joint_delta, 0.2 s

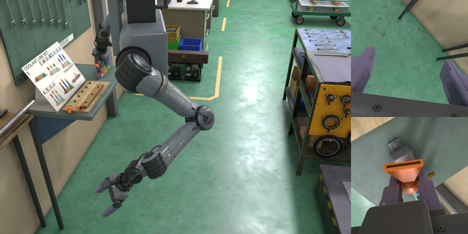R joints -2 110 -53 95 -20 -9 31, 299 -758 913, 26 -39 -88, 84 -36 41, 26. L joints -51 -10 46 127 -55 -21 -136, 196 379 818, 67 -7 -74, 26 -91 32, 94. Torso joints 456. Base. Camera 1 1326 1791, -8 -84 -53, -99 10 -1

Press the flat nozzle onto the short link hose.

R586527358507671534666474 L500500500500500499500500
